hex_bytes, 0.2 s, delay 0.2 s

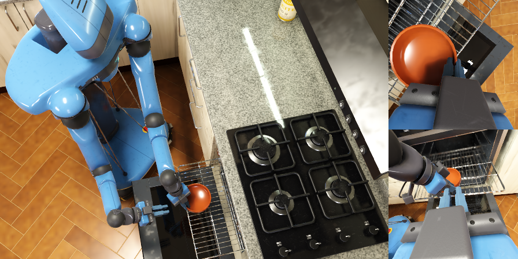R -105 1618 396, 88 40 26, 29 0 -96, 14. L -13 1717 441, 34 89 -31, -76 7 -64, 6. Camera 2338, 1 90 44, 100 -2 0

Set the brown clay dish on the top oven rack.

7997FF82F800800800D9B8058007FB800800800FFF
